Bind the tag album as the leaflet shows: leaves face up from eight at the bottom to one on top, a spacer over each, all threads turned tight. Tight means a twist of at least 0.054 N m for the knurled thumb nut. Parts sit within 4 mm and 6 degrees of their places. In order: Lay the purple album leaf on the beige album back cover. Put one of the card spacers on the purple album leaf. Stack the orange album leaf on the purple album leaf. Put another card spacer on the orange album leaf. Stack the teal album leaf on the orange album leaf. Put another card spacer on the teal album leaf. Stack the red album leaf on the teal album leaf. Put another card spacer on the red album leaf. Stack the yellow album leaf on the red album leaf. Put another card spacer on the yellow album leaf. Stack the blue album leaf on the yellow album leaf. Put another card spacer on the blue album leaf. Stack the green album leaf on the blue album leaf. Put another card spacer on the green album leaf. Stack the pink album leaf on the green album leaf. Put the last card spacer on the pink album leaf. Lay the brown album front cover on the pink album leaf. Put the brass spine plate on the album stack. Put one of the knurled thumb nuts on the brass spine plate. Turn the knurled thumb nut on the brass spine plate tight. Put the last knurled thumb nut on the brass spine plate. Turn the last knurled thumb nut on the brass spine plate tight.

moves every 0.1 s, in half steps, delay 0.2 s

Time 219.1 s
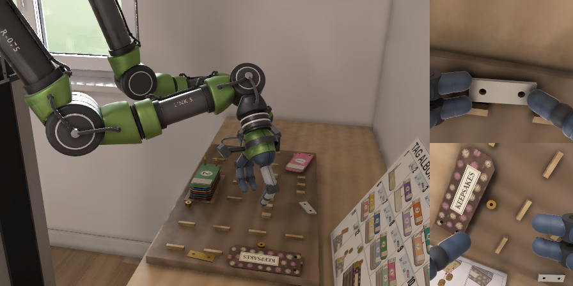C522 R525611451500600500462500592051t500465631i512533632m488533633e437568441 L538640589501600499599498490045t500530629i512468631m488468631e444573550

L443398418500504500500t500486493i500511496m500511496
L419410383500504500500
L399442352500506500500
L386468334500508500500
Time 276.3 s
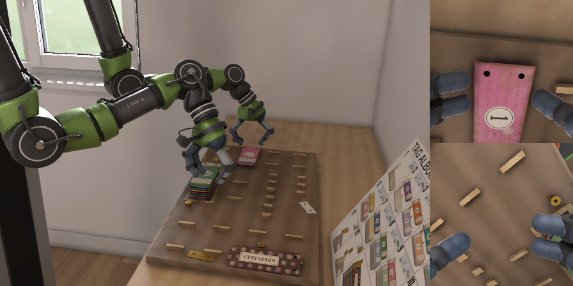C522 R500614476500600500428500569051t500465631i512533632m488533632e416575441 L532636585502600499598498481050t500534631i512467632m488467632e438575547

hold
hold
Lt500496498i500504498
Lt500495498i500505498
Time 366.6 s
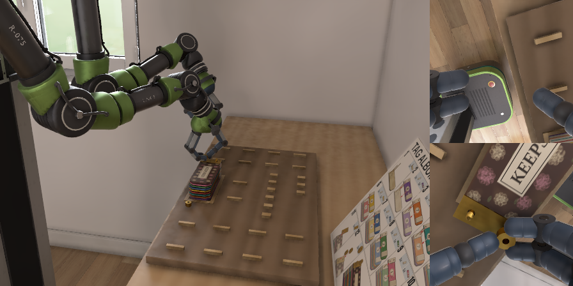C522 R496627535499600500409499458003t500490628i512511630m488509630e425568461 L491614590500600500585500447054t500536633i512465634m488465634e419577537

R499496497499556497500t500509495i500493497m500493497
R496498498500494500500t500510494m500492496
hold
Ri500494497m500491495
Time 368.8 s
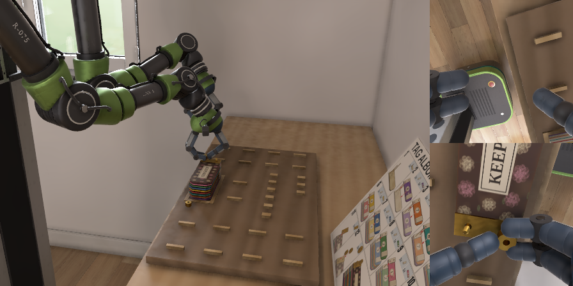C522 R496627535500600500400500491004t500489628i512509629m488511631e426566464 L490614590500600500585500447054t500536633i512465634m488465634e419577536

R498494499501494498500t500501500i500501500m500500499
R496482498t500494500i500509500m500508499
R496468498504498497500t500494501i500510501m500508500
R495458493515512488500t500494501i500511501m500509500
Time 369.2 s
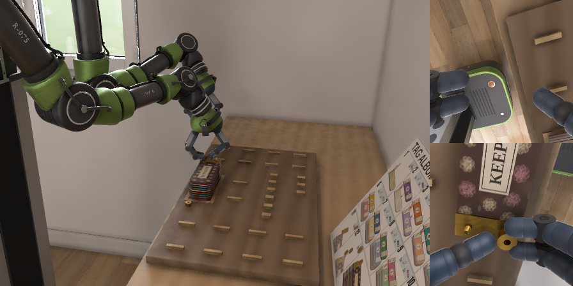C522 R496627535500600500400500491008t500487628i512511629m488513630e426566464 L491614590500600500585500447054t500536633i512465634m488465634e419577536

R491460482530532477500t500497501i500504501m500503501
R485472468545566474500i500500501m500499500
R483482455555598477500i500498500m500498500
R480492447561622487500t500499500
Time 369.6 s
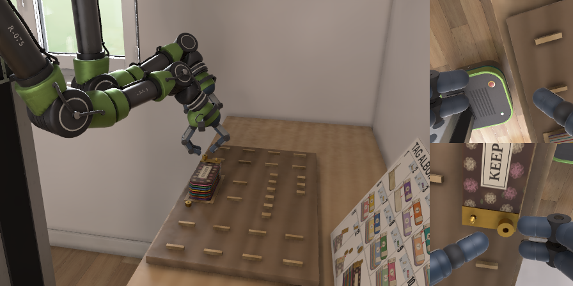C522 R496621534508599509400508499024t500481629i512521631m488521631e423568461 L491614590500600500585500447054t500536633i512465634m488465634e419577536

R482496443564636499500
R486498441564640511500
R487500439566640521500
R485500438566638530500
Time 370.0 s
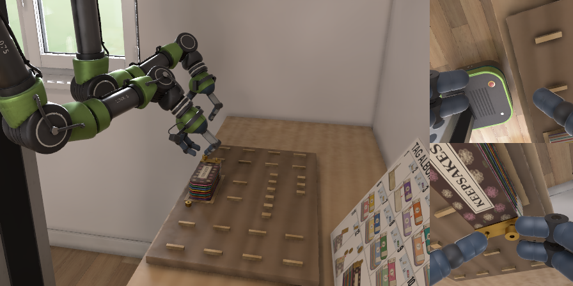C522 R493620526528591531426500568023t500480629i512520631m488520630e414573450 L490614590500600500585500447054t500536633i512465634m488465634e419577537

R482500439565636536500
R482500439565632541500
R482500439564630547500
R484500440564630549500
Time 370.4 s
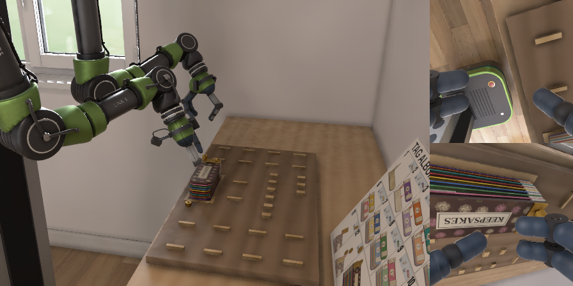C522 R492620518539584538483467593023t500479629i512520631m488520630e413574447 L491614590500600500585500447054t500536633i512465634m488465634e419577537

R484498440563628553500
R484498440558628557500
R483498442553628562500
R485502442543632568500
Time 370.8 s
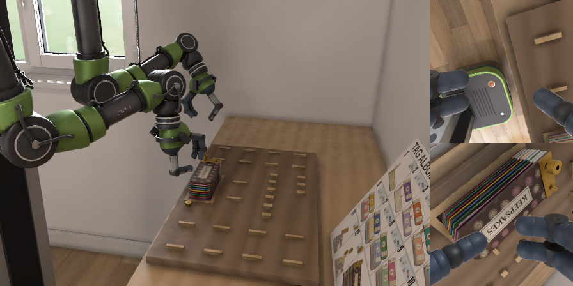C522 R489620509544581538552443563023t500479629i512520631m488520630e412576441 L491614590500600500585500447054t500536633i512465634m488465634e419577537

R484512444534634574500
R487534448516634578500
R489554451498628582500
R493558462479606579500
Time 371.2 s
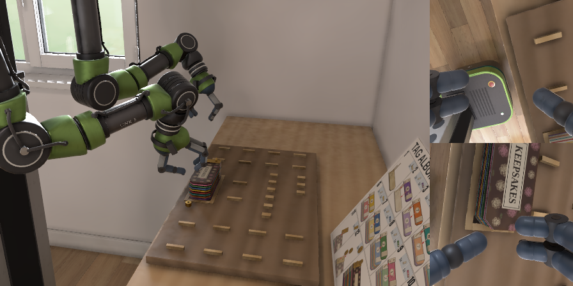C522 R487622499535590526594467488023t500479629i512520631m488520630e411576437 L490614590500600500585500447054t500536633i512465634m488465634e419577537

R493548474467578571500
R494530486471546550500
hold
hold
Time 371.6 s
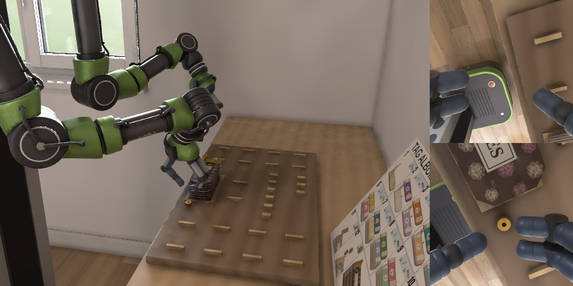C522 R486630494508600505585496448023t500479629i512520631m488520630e419574440 L491614590500600500585500447054t500536633i512465634m488465634e419577537

R497500496
hold
hold
R499504497
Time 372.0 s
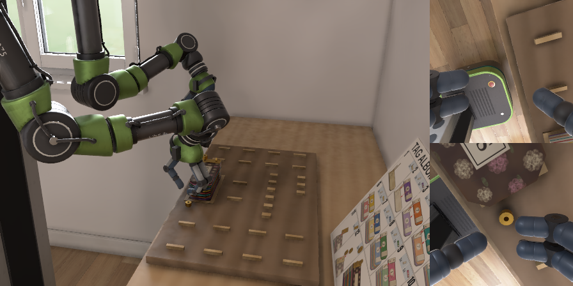C522 R485631493500600500582500442023t500479629i512520631m488520630e424573442 L490614590500600500585500447054t500536633i512465634m488465634e419577536

R499510497
R499524497
R500536496
R500546496
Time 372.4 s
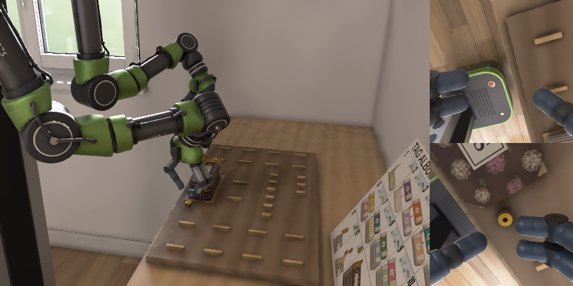C522 R486632493500600500582500442023t500479629i512520631m488520630e424573442 L491614590500600500585500447054t500536633i512465634m488465634e419577537

R499548497t500504500i500496500m500496500
R498540499t500505500i500495500m500495500
R496528498i500495500
R496516498t500505500i500495500m500495500
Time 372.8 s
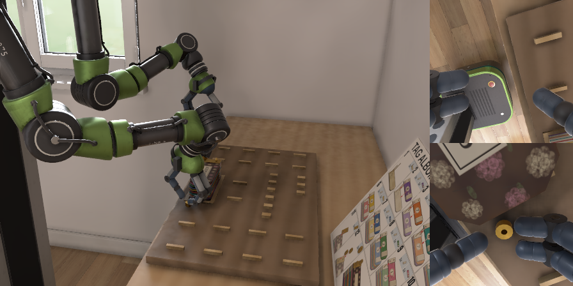C522 R486639493500600500582500442020t500481629i512518631m488518630e425573442 L490614590500600500585500447054t500536633i512465634m488465634e419577537

Rt500505500i500495500m500495500
Rt500505500i500495500m500495500
Rt500505500i500495500m500495500
Rt500501500i500499500m500499500
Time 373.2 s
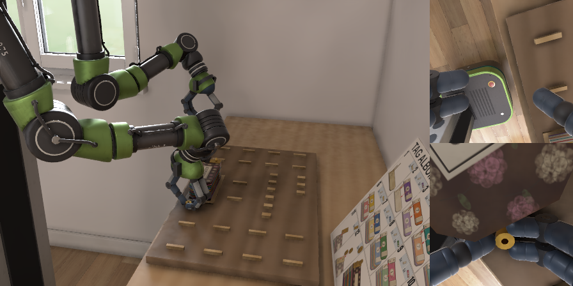C522 R486642493500600500582500443008t500487629i512512631m488512630e425572443 L491614590500600500585500447054t500536633i512465634m488465634e419577537

Rt500503497i500498498m500498498
Rt500505496i500496497m500496497
Rt500506496i500495497
Rt500506497m500495498
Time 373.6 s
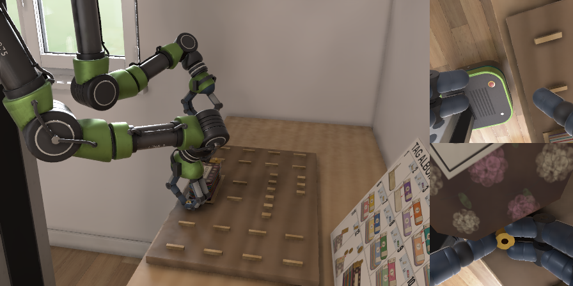C522 R486642493500600500582500442006t500488629i512511631m488511630e425572443 L490614590500600500585500447054t500536633i512465634m488465634e419577537

R498498499
hold
hold
hold
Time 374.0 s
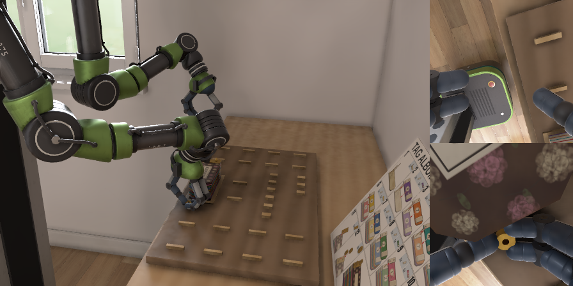C522 R486642493500600500582500442004t500489628i512511630m488511630e425573443 L491614590500600500585500447054t500536633i512465634m488465634e419577537

R498496499
R498492499
R498488499
R496478498
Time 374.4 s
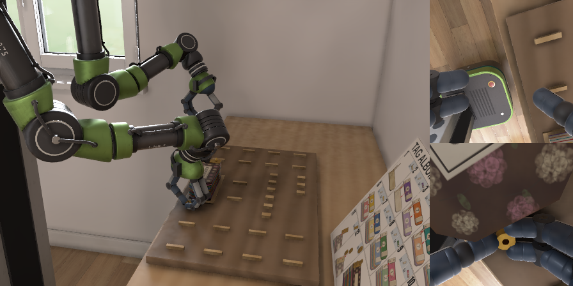C522 R486641493500600500582500442004t500489628i512511630m488511630e425572443 L491614590500600500585500447054t500536633i512465634m488465634e419577537

R498464499
R500432504505500496500
R507406517507500490500
R518398548511500488500
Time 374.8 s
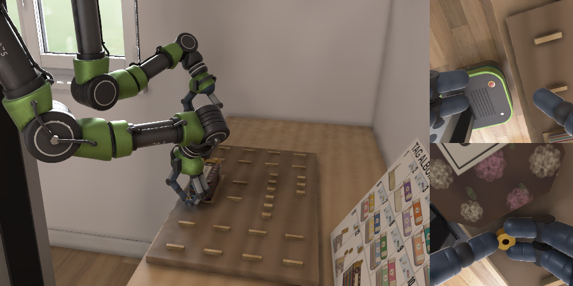C522 R486638493500600500582500442004t500489628i512511630m488511630e424573442 L491614590500600500585500447054t500536633i512465634m488465634e419577537

R533408583510502489500
R553436623505504496500
R566464650502506501500
R570484659497506505500
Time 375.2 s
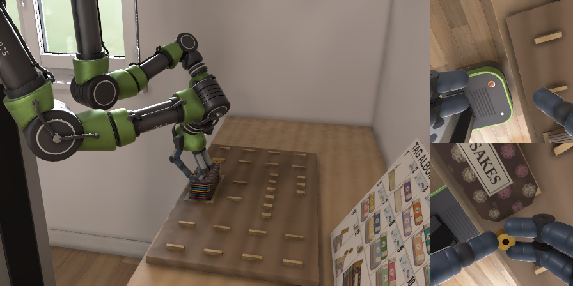C522 R489624501506600505581498442004t500489628i512511630m488511630e425572443 L490614590500600500585500447054t500536633i512465634m488465634e419577537

R564494649496504507500
R549504614494504508500
R532512578494502508500
R515512540
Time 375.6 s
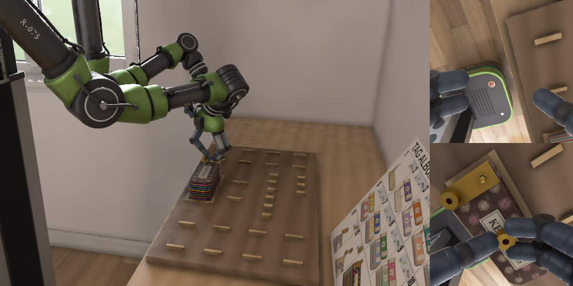C522 R500621524503600503580499440004t500489628i512511630m488511630e441561459 L491614590500600500585500447054t500536633i512465634m488465634e419577537

hold
hold
hold
hold
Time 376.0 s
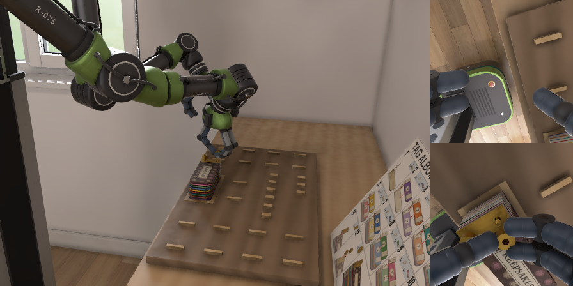C522 R503623532500600500579500439004t500489628i512511630m488511630e450551469 L490614590500600500585500447054t500536633i512465634m488465634e419577536

Rt500504498m500495496
hold
R496500503
R495502506
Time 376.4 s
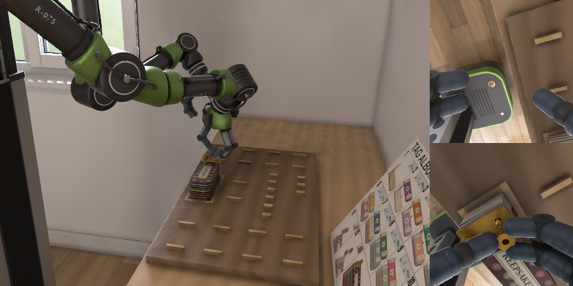C522 R504623532500600500579500439004t500489628i512511630m488510630e450551469 L491614590500600500585500447054t500536633i512465634m488465634e419577536

R494504508
R494506508
R495506504m500496499
R496508503
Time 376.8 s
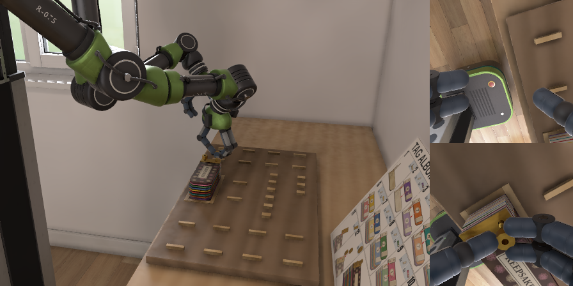C522 R503624533500600500579500439004t500489628i512511630m488510629e451550469 L491614590500600500585500447054t500536633i512465634m488465634e419577536

R497508501
R498508499
R498506499
R496506498
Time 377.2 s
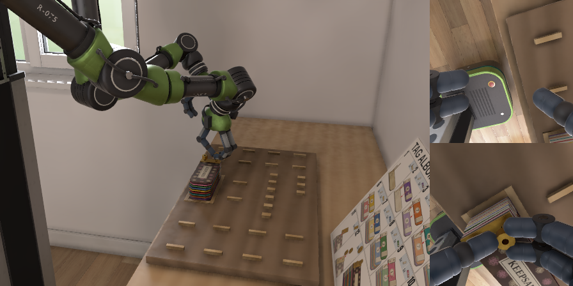C522 R503625534500600500579500439004t500489628i512511630m488510630e451549470 L491614590500600500585500447054t500536633i512465634m488465634e419577536

hold
hold
hold
R498498499
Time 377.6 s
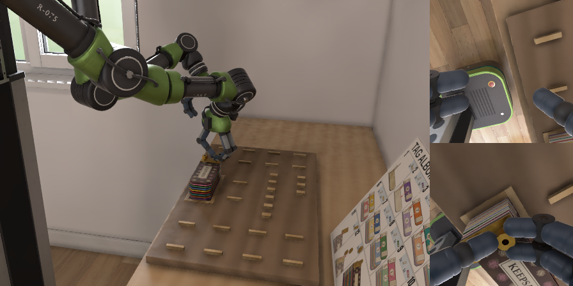C522 R503626534500600500579500439004t500489629i512511630m488510630e451549471 L490614590500600500585500447054t500536633i512465634m488465634e419577536

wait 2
R498498499500550500500t500506497i500494497m500494497
R500500500498600499500t500508496i500492496m500493496
R501500498500640500500t500509495
R498498499501658498500m500492496
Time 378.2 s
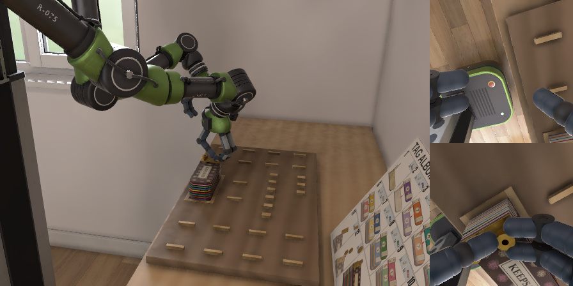C522 R503626534500600500577500436004t500489629i512510630m488510630e451550470 L491614590500600500585500447054t500536633i512465634m488465634e419577536

R498498499503662499500
R498498499503660499500t500507496i500495497m500494497
R500498500505636498500t500503499i500498499m500498499
R499498502505602498500t500499500i500501500m500501500
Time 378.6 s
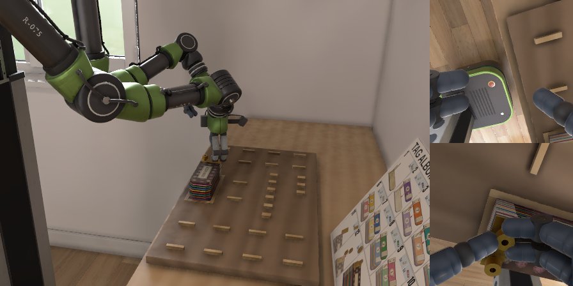C522 R504626533500600498510498401003t500489629i512509630m488510629e439561462 L490614590500600500585500447054t500536633i512465634m488465634e419577536

R497498501504530497500t500498500i500502500m500502500
R496498500501458498500t500497500i500503500m500503500
R496500500501396498500t500497500i500503500m500503500
R496500500501362498500
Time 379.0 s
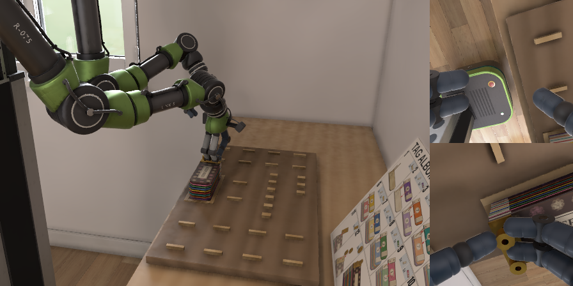C522 R504626533499600500453499412007t500488629i512511630m488511630e432565460 L491614590500600500585500447054t500536633i512465634m488465634e419577536

R497498501503344499500m500501500
R495496502504336502500
R495494502504352502500t500504500i500496500m500496500
R493492501504380505500
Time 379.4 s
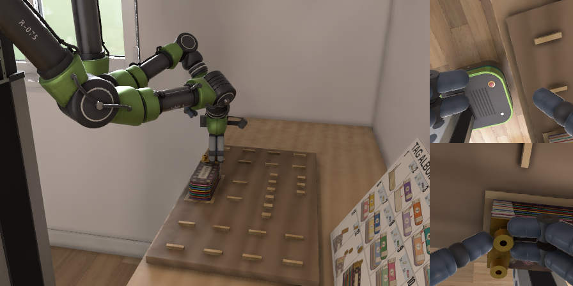C522 R503627533500600498512498401012t500485629i512514630m488514630e439561462 L491614590500600500585500447054t500536633i512465634m488465634e419577536

R496494500503448504500t500504500i500496500m500496500
R498496499502532501500t500500499i500501500m500499500
R498496499500602500500t500504497i500498498m500497498
R499496497500642500500t500508494i500495497m500494496
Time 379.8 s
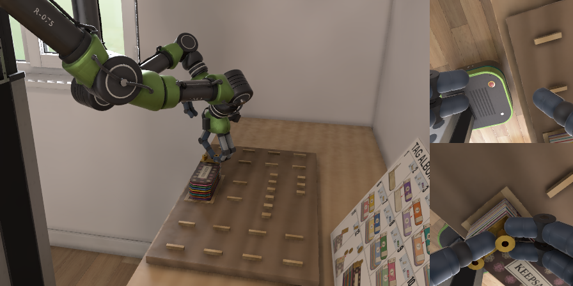C522 R503627534500600500571500430007t500487630i512511631m488512631e449552469 L491614590500600500585500447054t500536633i512465634m488465634e419577536

R498496499502658501500t500510493i500493496m500492495
R500496500503662499500t500508495i500494497m500493496
R499496502504646497500t500504498i500498499m500497499
R501496503504620497500t500499501i500501501m500501501
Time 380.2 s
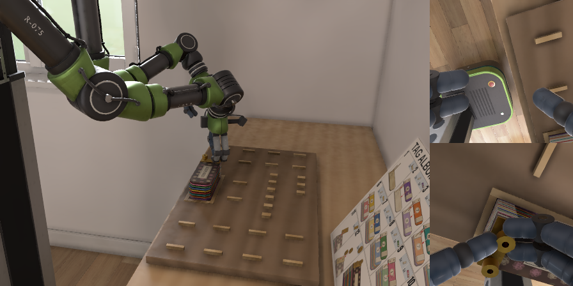C522 R504627533500600498519498402004t500489627i512510629m488511629e440560463 L490614590500600500585500447054t500536633i512465634m488465634e419577536

R499496502505560496500t500498501i500503501m500502501
R497496501504484497500t500497500i500504500m500503500
R496498500501418498500
R496498500500372500500
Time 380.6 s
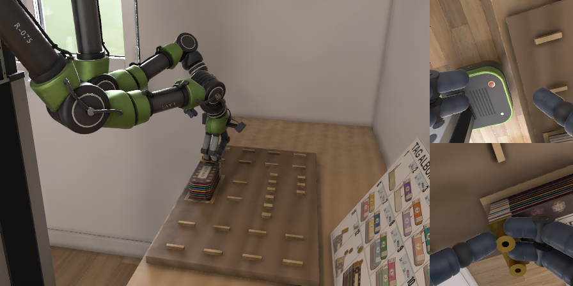C522 R504626533499600500454499411007t500488628i512511630m488512631e432565460 L490614590500600500585500447054t500536633i512465634m488465634e419577536

R497498501500350500500t500499500m500501500
R497496501503338499500
R496496500504344500500t500503501i500496501m500495500
R494494499505368503500m500495500
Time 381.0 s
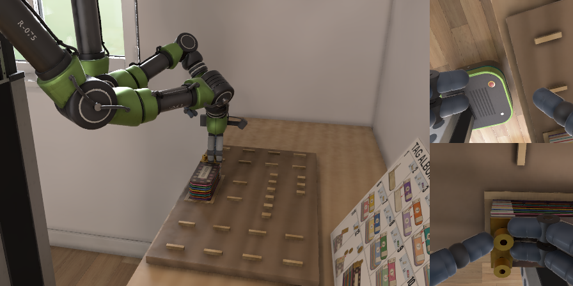C522 R503627533500600498515498401012t500485628i512514629m488514630e441560463 L491614590500600500585500447054t500536633i512465634m488465634e419577536

Rt500504501i500496501
R496496500501500503500t500498500i500495500m500501500
R500498500499576502500i500495500
R500498500500628500500t500502499i500499499m500498499
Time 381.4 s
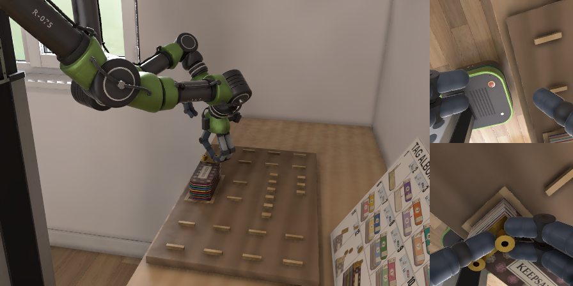C522 R503627533501600500570499428007t500487630i512511631m488512631e448552468 L491614590500600500585500447054t500536633i512465634m488465634e419577536

R498498499502652501500t500507497i500497498m500494498
R498496499503660499500t500511494i500495496m500491496
R497496501503656499500t500507496i500496497m500494497
R499496502504632497500t500501499i500499500m500499499
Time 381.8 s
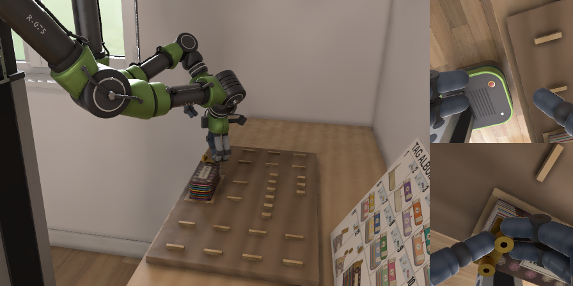C522 R504627533500600498527498404006t500487629i512508630m488512631e442559463 L491614590500600500585500447054t500536633i512465634m488465634e419577536

R499496502505590496500t500497501i500502501m500502500
R499496502505514496500t500495501i500504501m500504500
R497498501502444496500t500495501i500505501m500504500
R496498500501388498500t500497500
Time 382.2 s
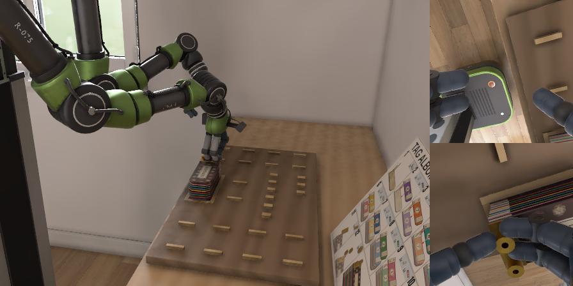C522 R504627533499600499456499410006t500488629i512508630m488512631e433565460 L490614590500600500585500447054t500536633i512465634m488465634e419577536

R496498500500358500500t500499500m500502500
R496496503502342501500i500501500
R496496503504338502500t500502501i500497500m500497500
R495494502504356502500t500505500i500494499m500495499
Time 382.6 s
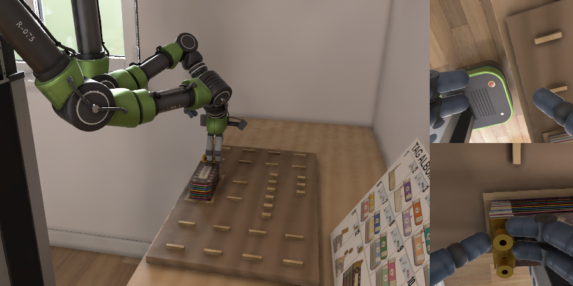C522 R503627533500600498506498400014t500483629i512513631m488516631e440561462 L491614590500600500585500447054t500536633i512465634m488465634e419577537

R494494499504388502500t500505500m500495500
R494494499504466502500t500505500i500500499m500498500
R498496499502548501500t500501499i500499499m500499499
R498498499499614502500t500505496i500496497m500496497
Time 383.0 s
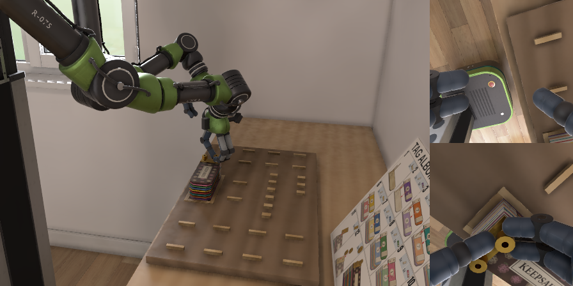C522 R503627534501600499567499426007t500487630i512509631m488513631e448553468 L491614590500600500585500447054t500536633i512465634m488465634e419577536

R501496498500646500500t500508493i500492496m500492495
R498496499502658501500t500510493i500492496m500491495
R500496500503660499500t500508495i500495497m500493496
R499496502504642497500t500503499i500499500m500498499
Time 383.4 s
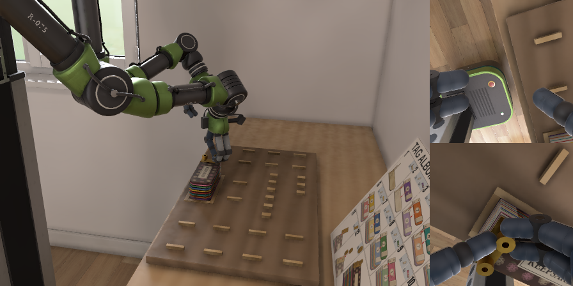C522 R504627533500600498535498406004t500489628i512507629m488512630e443558464 L490614590500600500585500447054t500536633i512465634m488465634e419577536

R499496502505614496500t500499501i500502501m500501501
R499496502505576496500t500497501i500504501m500503501
Rt500496500i500505500m500504500
hold
